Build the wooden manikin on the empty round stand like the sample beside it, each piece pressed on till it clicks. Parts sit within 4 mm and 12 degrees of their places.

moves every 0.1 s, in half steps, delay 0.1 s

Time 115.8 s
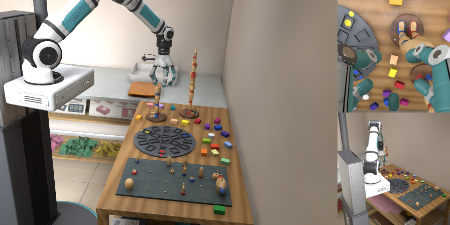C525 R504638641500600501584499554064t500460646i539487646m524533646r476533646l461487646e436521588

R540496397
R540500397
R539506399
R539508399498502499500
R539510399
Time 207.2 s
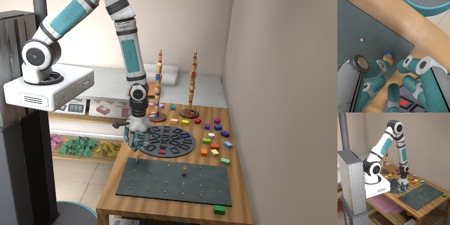C525 R479678544500600500543500590026t500479646i520494647m512517647r488517646l481494646e448519545

R498514499
R498504499
hold
hold
R497508497500496500500
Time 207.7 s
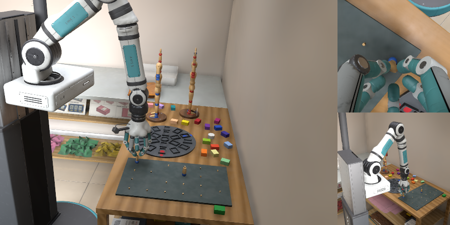C525 R479681544500600500543500590026t500479646i520494647m512517647r488517646l481494646e449520545

R498518495500492500500
R500524496500494500500
R499526497
R498528499
R496526498
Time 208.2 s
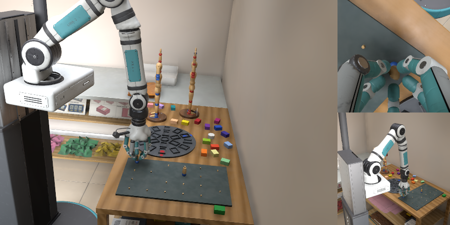C525 R479687543500600500539500592026t500479646i520494647m512517647r488517646l481494646e454526544

R498518499
R500510500
R498504499
hold
hold
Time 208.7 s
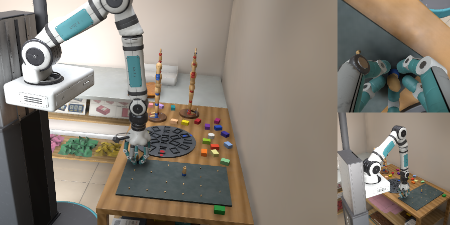C525 R479691543500600500539500592026t500479646i520494647m512517647r488517646l481494646e457529544

Rt500503500i496501500m498497500r502498500l503501500
Rt500505500i495501500m497496500r503496500l504501500
Ri495501500m497495500
Rt500505500i495502500m497495500r503496500l504501500
Rt500505500i495502500m497495500r503496500l504502500
Rt500505500i494502499m496495499r503496500l504502500
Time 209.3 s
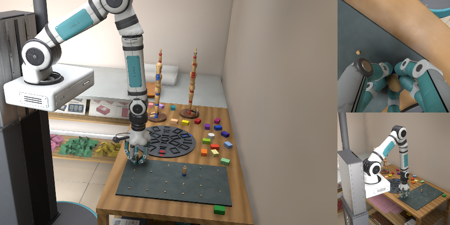C525 R479691543500600500539500592014t500485647i514495647m509512647r491512647l485495646e456529544

Rt500501500i499500499m497497499r503496500l505502500
Rt500502499i497501498r502498499l502500499
Rt500507496i490503494m494492494r505492494l508502495
Rt500512494i484505491m490486490r509487490l514504491
Rt500510494i486505492m491488491r508489492l511504493
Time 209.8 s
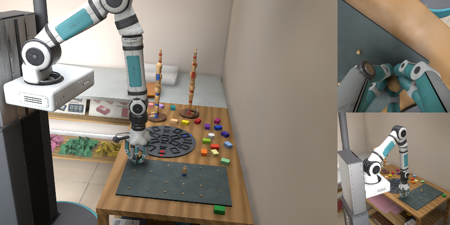C525 R479691543500600500539500592009t500487647i511496646m507510647r493509646l489496646e456528544

Rt500510494m491487491l511504493
R498492499t500511493i486505492m491486490r509489492l512504492
R498478499
R505468498i486504492
R521470496l512503493
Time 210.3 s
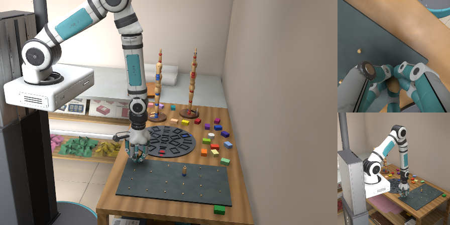C525 R479688543500600500539500592008t500488646i511497646m507510647r493509646l489497645e454525544

R543472492
R566468483
R581466474
R589466464
R592468459
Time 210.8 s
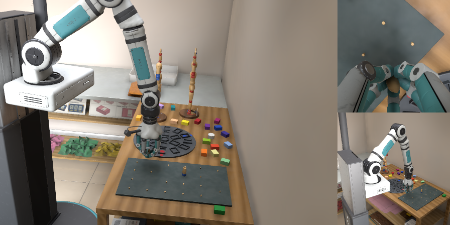C525 R495679539500600500539500592008t500488646i511497646m507510647r493509646l489497645e453524542

R591470454
R590478454
R589488455
R579496464m491485489
R561504474
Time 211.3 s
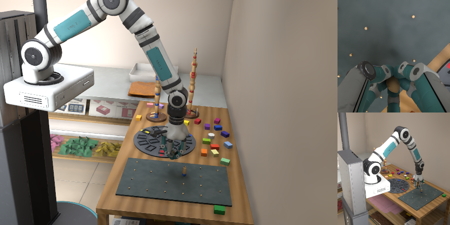C525 R521674527500600500539500592008t500487646i511497646m507510647r493509646l489497645e458532536

R540510482t500512493m490484488r510489491
R519516491
R505516498
hold
hold
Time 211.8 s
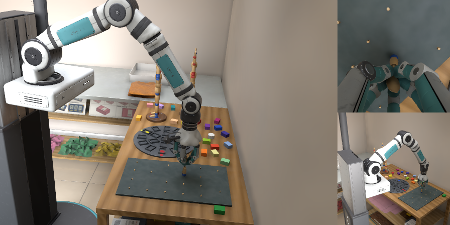C525 R528678524500600500539500592008t500487646i511496646m507510647r493509646l489497645e462538535

hold
R496502500498498499500
R496506500
R496508500
R498508499
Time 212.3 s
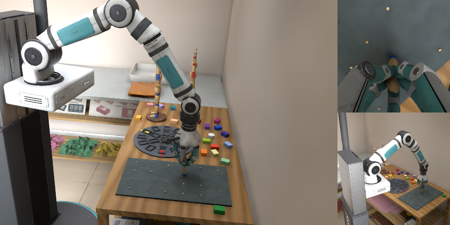C525 R528679525500600499538501592008t500487646i511496646m507510647r493509646l489497645e462539536

R499510497
R496512498
R496514498i486505492l512502493
R494518499t500513492i485505491m490483487l513502492
R492522499t500514492i484506490m489483487r510488491l514502492
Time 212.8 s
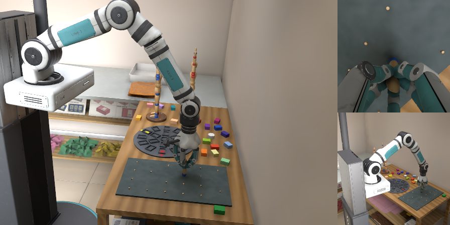C525 R528681524501600499538501592007t500487646i511496646m507509647r494509645l489497645e463540535

R491526501t500513492i482506488m488485488r510487490l515505490
R491526501
R491524501
R494514499
R496500500
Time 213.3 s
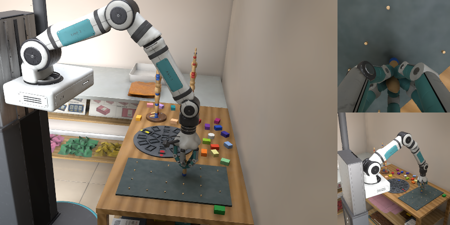C525 R528681524501600499538501592007t500488646i510497646m507509646r494508645l489497645e463540535

R496492498
R496486498
R496480498t500510494i486505491m490486490r508489492l513503492
R496480498t500509495i489504493m492489492r506491494l510502494
R498486499
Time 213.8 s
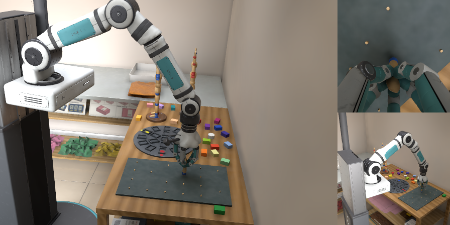C525 R528678524500600499538501592007t500487646i510497646m507510647r494509645l489497645e462538536

hold
hold
hold
R496486500
R493474506
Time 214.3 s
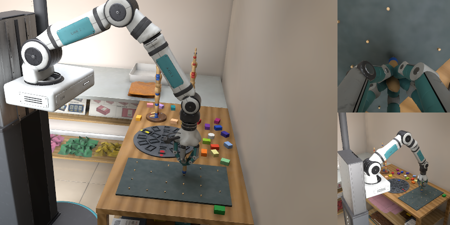C525 R528677525500600499538501592008t500487647i510496646m507510647r493509645l489497645e461537536

R487464525
R478458545
R473448562
R468440574
R469436578
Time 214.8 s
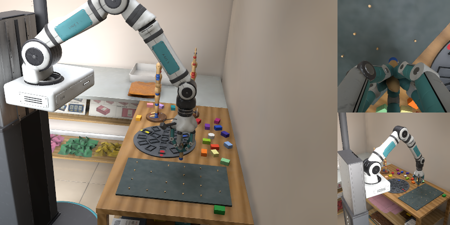C525 R523664538501600499538501592008t500487647i510496646m507510647r493509645l489497645e454526543

R469434578i488505493m490488491r507490493l511503494
R469434578t500511494i486505492m489487490r508489492l513504493
R471434579t500513492i485506490m488485488r509487490l515504491
R473432578i484506490r510487490l516505490
R473432578
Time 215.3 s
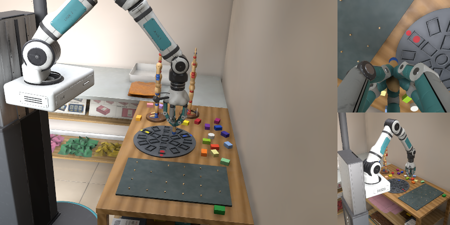C525 R515646560501600499538501592007t500487646i510497646m507509647r493508645l489497645e441513553

R473434578
R475434579
R475434579
R476434581
R478434582
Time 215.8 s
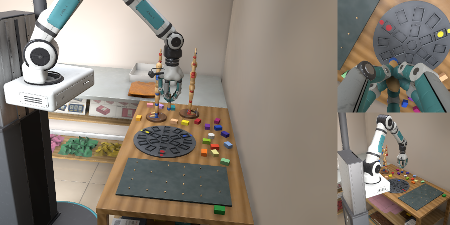C525 R509628582501600499538501592007t500487646i510497646m507509647r493508645l489497645e429506560

R478436582
R480438583
R479440585
R481442585t500511494i487505493m489487490r508489492l513503492
R480446587t500510494i489504494m490488491r507490493l512503493
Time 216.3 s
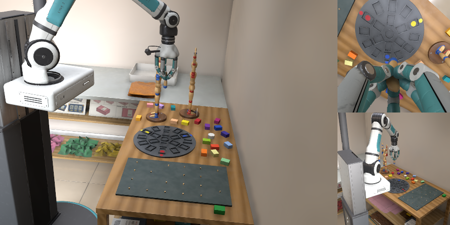C525 R503612606500600499538501592007t500487646i510497646m507509647r493508645l489497645e422503566

R480450592
R479454593t500510495i489504494m491489492r507491494l511503494
R481460594
R481466596m491489491
R479476595l511503493
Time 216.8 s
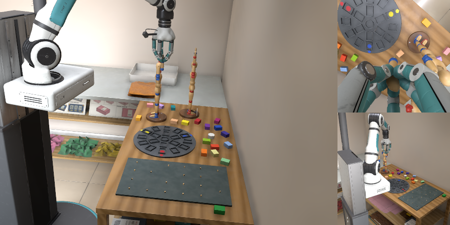C525 R499601632500600499538501592008t500487647i510497646m507510647r493509645l489497645e421505575

R479484589t500510494i488504493m490488491r508490493l512503493
R482494573i489504493m491489491r507491493
R485502555l511503493
R491510531
R495516511
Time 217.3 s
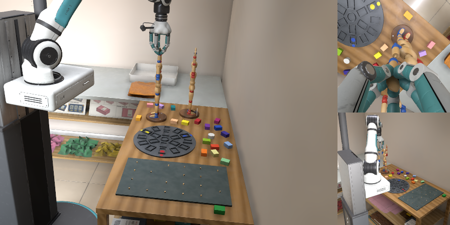C525 R495600650500600499538501592008t500487647i510497646m507510647r493509645l489497645e423510583

R498510499
hold
hold
hold
R497504497501502498500
R498510495
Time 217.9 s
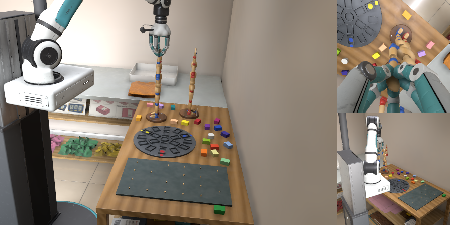C525 R495602650501600499539500592008t500487647i510497646m507510647r493509645l489497645e423510583

R497510497502502501500
R499508497i490504494
R499510497500500500500
R498512499
R496514498
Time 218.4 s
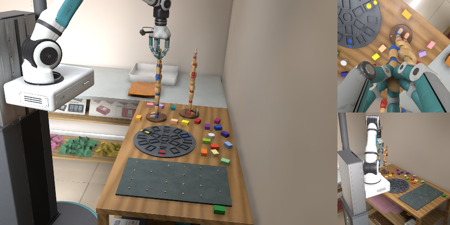C525 R495605650500600500540500592008t500487647i510497646m507510647r493509645l489497645e424510584

R496518498i489504494m490488491r508490493l512503493
R496522498t499511493i487504492m489486489r509489492l514503492
R496526498i484505489m489485488r510488491l514505491
Rt500513492i483505489r510487491l515505491
R498524499m489485488
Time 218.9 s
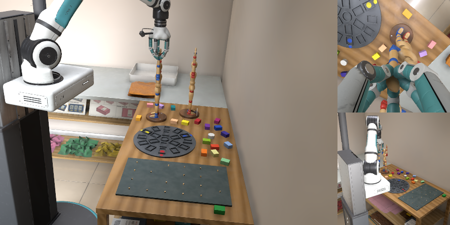C525 R495606650501600500540499592007t500487646i510497645m507509646r494508644l489496645e424510584

R498512499
R498502499
R498496499
R497494497
hold
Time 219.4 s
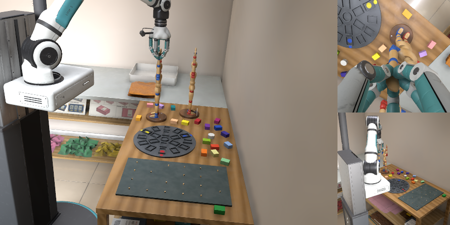C525 R495605650501600499540500592007t500487646i510497645m507509646r493508645l489496645e424511584

Rt500509495i489504494m492489492r507491494l510503494
hold
Rt500511494i487505492m491488491r508490492l512504493
Rt500509495i489504494m492490493r507491494l510503494
Rt500503499i496501498m497496498r502497498l504501498
Rt500499500i500499500m501500500r500501500l499500500
R498498499i501500500
Rt500499499m500501499r500501499
Ri501500499m500501499r500501499l499500499
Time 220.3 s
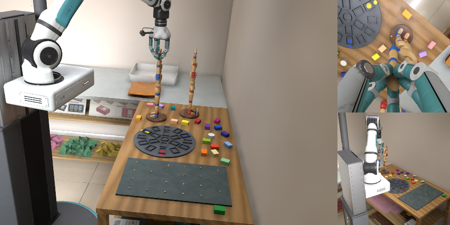C525 R495605650500600500540500592012t500484647i512496646m508511647r492510645l487496646e424510584

Rt500497499i503499499m501502499r498502499l497499499
Rt500493499i508497499m505507499r495506500l493497500
Rt500491500i512496501m507509500r493509501l489496501
Rt500490501i513496502m507510501r493511502l488496502
Rt500492500i511497501m506508500r494509501l490497501
Rt500495500m504505500r496506501l494498501
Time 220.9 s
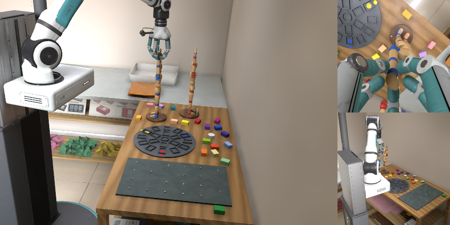C525 R495605650500600500540500592037t500473647i525492646m516521647r484521646l474492646e424510584

Ri503499500m502503500
hold
hold
R496496498
R496494498
R497480497
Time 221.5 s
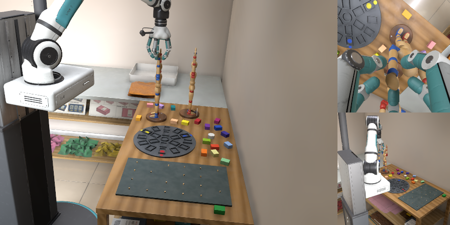C525 R495605650500600500540500592043t500470646i528491646m518524646r482524647l472491647e424510584

R499464497
R498452499
R495450496
R493462482
R489476460
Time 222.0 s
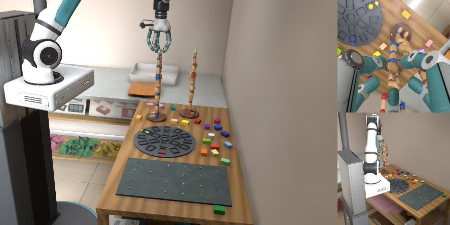C525 R494595649500600500540500592043t500470646i528491646m518524646r482524647l472491647e421508581

R483480434
R478482414
R478484404
R478486404
R483490412
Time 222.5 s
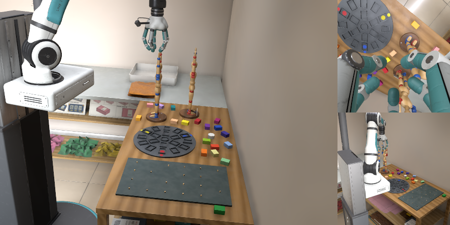C525 R490590627501600500540500592043t500470646i528491646m518524646r482524647l472491647e411499567

R488494427499500502500
R494500447
R498502464
R499500482
hold
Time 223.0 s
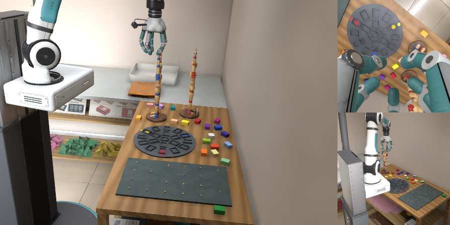C525 R488590614500600500540500592043t500470646i528491646m518524646r482524647l472491647e406497561

hold
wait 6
R497498497
hold
hold
hold
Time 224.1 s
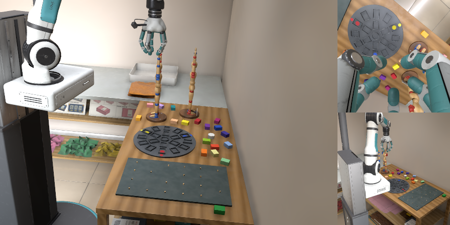C525 R488590614500600500540500592043t500470646i528491646m518524646r482524647l472491647e406497561

hold
hold
hold
hold
hold
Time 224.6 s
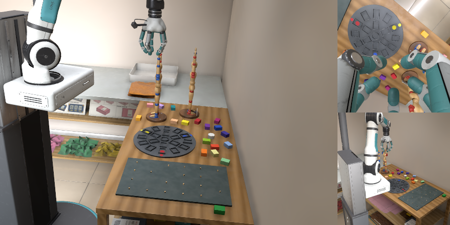C525 R488590614500600500540500592043t500470646i528491646m518524646r482524647l472491647e406497561

done
